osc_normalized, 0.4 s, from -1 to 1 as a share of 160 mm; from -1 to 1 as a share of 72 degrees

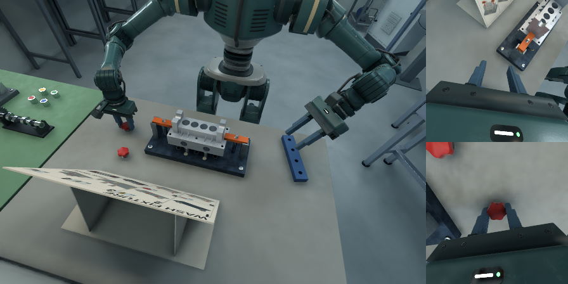R 412 -356 24, 0 -1 -100, 4 -100 1, 36. L 443 242 188, 31 -57 -76, -88 -47 -1, 46. Base. Camera 863 77 618, -62 -11 -78, -24 97 6

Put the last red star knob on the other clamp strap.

[0.030, 0.056, 0.174, 0.000, 0.000, 0.021, 1.00, 0.000, 0.000, 0.000, 0.000, 0.000, 0.000, 0.16, 0.000, 0.000, 0.000]
